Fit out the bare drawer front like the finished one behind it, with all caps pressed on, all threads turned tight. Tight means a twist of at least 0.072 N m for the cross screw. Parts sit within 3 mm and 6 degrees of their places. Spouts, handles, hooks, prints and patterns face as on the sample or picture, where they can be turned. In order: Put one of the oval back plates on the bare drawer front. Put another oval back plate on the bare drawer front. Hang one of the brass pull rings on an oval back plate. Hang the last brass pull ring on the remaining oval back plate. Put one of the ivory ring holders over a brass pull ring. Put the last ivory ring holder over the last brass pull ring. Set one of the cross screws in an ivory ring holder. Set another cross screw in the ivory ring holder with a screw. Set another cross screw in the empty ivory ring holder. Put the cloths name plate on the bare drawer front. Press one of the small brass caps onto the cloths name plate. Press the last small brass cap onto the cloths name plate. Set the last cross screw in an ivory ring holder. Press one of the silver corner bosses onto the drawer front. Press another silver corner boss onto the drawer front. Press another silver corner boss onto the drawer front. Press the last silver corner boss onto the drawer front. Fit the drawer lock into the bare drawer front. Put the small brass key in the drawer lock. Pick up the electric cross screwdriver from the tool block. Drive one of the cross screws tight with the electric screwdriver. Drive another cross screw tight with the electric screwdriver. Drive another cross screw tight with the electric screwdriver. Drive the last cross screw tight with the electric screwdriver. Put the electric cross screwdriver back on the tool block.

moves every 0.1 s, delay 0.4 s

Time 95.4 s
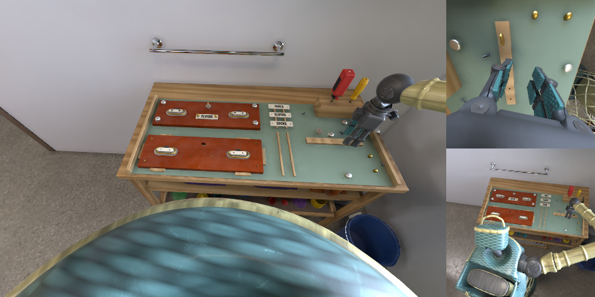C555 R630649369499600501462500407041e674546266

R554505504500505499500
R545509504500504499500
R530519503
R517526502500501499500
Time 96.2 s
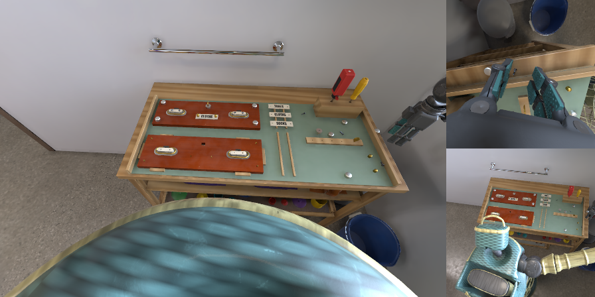C555 R677654372499600501450500413041e678553259

hold
hold
hold
hold
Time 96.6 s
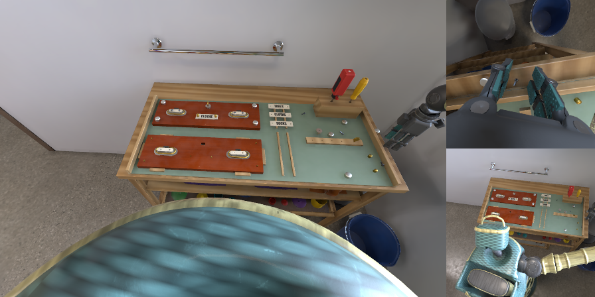C555 R679662372499600501450500413041e677555262

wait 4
R498500500500501500477
R496501501500503500500
R494502501500504500500
R495502501500504500500
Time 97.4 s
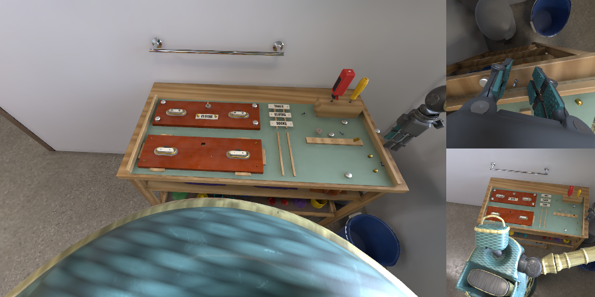C555 R678662372500600501450501413041e677555262

R497503501
R499504501
R500505500
R500505500
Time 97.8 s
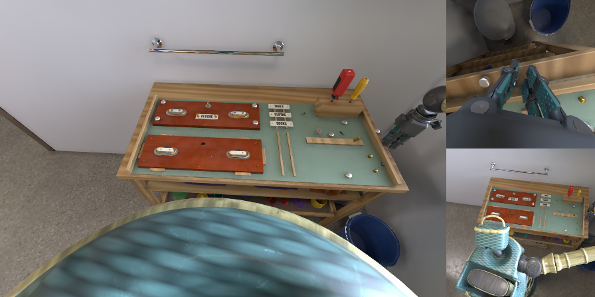C555 R677663373499600501446501416018e677555263

R500505500
R500504500
R501504500
R501504500
